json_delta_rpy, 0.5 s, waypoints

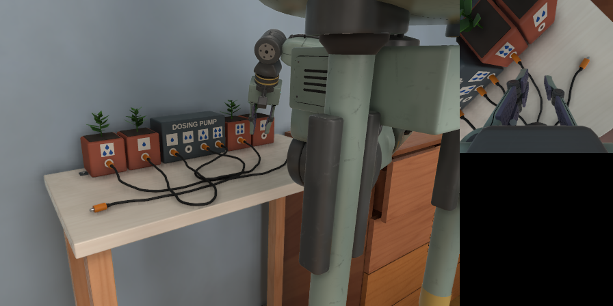R 671 -201 93, 38 -17 -91, -66 -74 -13, 29. Base. Camera -136 432 315, 80 -52 -28, -55 -84 -1

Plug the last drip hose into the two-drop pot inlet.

{"arm": {"position": {"x": -46.5, "y": -99.7, "z": -36.1}, "rotation": {"roll": 5.1, "pitch": 16.6, "yaw": -28.2}}, "base": {"forward": 0.2, "left": 0.0, "turn_left": 0.0}}
